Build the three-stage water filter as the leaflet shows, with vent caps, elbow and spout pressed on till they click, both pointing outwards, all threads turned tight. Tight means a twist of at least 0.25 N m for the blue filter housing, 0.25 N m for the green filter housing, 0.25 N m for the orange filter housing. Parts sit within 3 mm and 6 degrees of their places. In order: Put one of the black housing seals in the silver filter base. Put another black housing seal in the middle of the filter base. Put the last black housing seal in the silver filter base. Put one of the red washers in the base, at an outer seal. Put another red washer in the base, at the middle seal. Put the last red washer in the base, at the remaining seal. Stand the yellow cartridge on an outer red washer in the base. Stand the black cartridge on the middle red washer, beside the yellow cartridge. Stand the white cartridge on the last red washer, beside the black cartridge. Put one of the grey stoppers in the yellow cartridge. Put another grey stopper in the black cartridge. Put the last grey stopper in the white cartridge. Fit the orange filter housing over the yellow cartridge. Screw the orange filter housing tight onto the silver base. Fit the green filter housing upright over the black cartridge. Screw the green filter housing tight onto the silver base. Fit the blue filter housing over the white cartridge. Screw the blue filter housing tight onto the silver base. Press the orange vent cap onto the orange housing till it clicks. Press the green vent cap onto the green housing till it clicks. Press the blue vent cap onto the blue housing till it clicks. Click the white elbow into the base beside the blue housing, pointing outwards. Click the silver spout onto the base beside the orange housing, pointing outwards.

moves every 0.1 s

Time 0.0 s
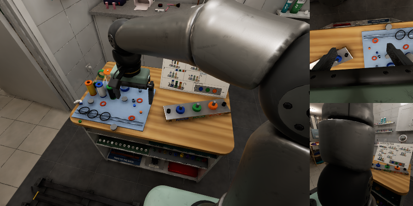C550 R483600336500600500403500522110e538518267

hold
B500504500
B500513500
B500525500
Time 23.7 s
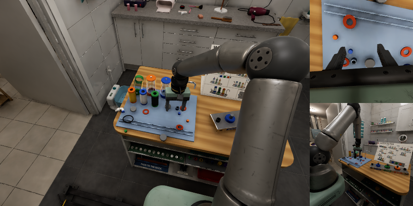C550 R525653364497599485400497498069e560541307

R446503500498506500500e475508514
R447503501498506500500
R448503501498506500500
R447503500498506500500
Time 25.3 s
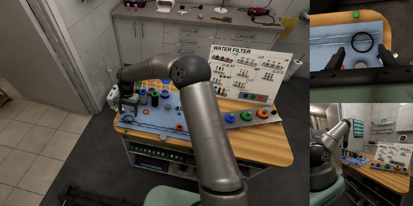C550 R466665364495598479403500523075e525560323

R496523495
R499516497
R500508499
hold
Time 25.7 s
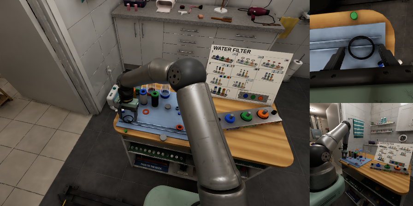C550 R465671363495598479403500523075e523563324

hold
hold
R500500500500499500478
hold
hold
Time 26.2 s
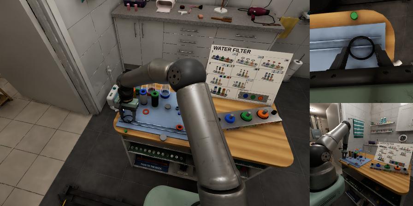C550 R465671363495598479402500522058e523563324

hold
hold
R500500500500500500494
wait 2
R511482500501500500500
R524467500502500499500
R539473499502501499500
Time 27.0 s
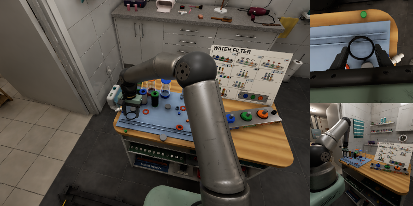C550 R472662363496598481402500522058e527557321

R549489499502500500500
R554495499502500500500
R554494498502500499500e532483488
R554495499502500499500
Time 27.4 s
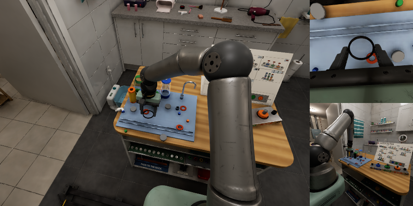C550 R497659362496599485402500522058e541547315

R555495499502500499500
R554495499
R554495499502500499500
R555495499
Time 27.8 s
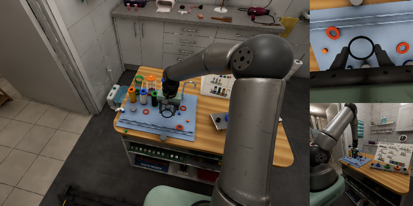C550 R521657362497599488402500522058e553541308

R555494498502500499500
R555495499502500499500
R554495499502500499500e525494486
R555495499502500500500
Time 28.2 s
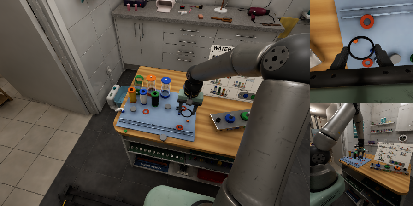C550 R546655361498600491402500522058e564537302

R555495499502500500500
R554495499502500499500
R554495499502500499500
R554495499502500499500
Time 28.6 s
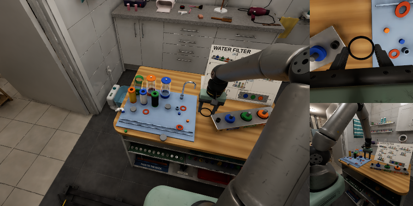C550 R570652361498600494402500522058e573536295

R555495499502500499500
R555495499502500499500
R554497499502500499500
R548505499502500499500e523509494
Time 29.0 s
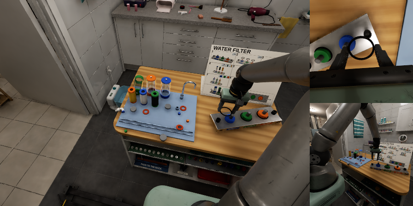C550 R594651360499600497402500522058e582537291

R540513499503500499500
R524510500
R507503500
hold
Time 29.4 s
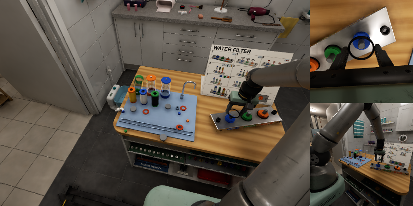C550 R603654360500600500402500522058e588540290

hold
R499514500498500493500
R498527501496500487500
R498523502497500490500
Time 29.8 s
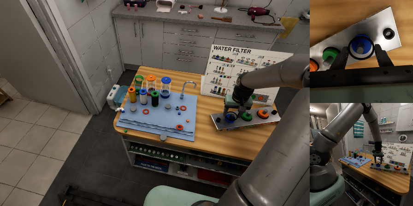C550 R602661360511599496403512521058e584541296

R500512500
R502505498
R502503499
R501504500501500503500
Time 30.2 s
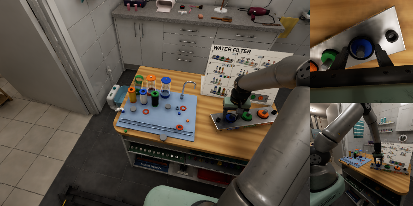C550 R603664360512599496403513522058e583542298

R500506500502500506500
R500508500502500508500
R500508500502500509500
R500506501502500506500
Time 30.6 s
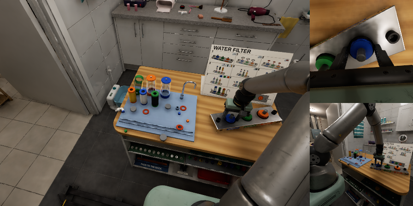C550 R603667360501600499402501522058e590545297

hold
hold
R500500500500500500511
hold
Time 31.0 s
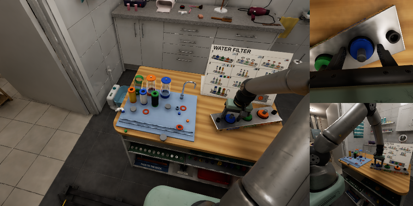C550 R603667360500600500402500522069e591546296

hold
hold
R499496499
R499477499
R497458500500498500500
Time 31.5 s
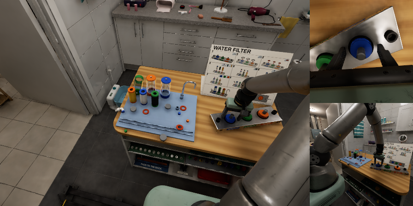C550 R602663360500600500402500522069e590543294

R486454503500489500500
R472462505499480501500
R460476506499473501500
R454488506500468500500
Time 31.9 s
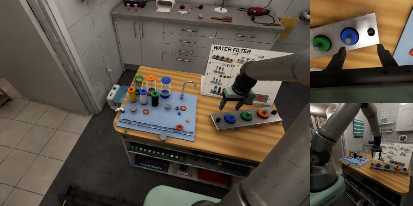C550 R591646362499600499400499494069e584536289

R452494507500465500500e493497502
R451495507500465500500e495500505
R451495507500466501500
R451495507500466501500
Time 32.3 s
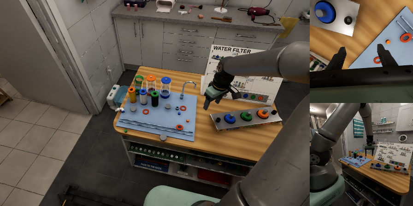C550 R569644365500600499417499444069e580535290

R452495507500466500500
R451495507500466500500
R451495507500466501500
R451495507500466501500
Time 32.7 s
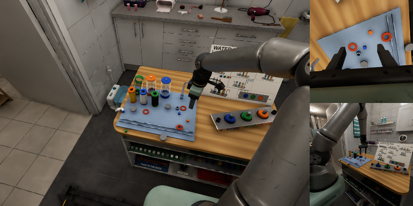C550 R547642368500600499458499409069e576537296

R451495508501465500500e494510517
R451495507501465500500
R452495507500466501500
R451495507500466501500
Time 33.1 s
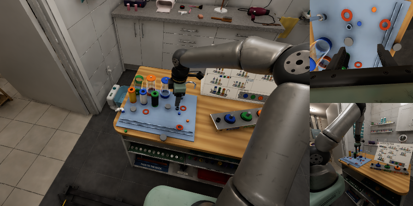C550 R525639371500600499511500401069e572542304

R451496507500466500500
R451498507500466500500
R452505507501466500500
R454514507501468500500
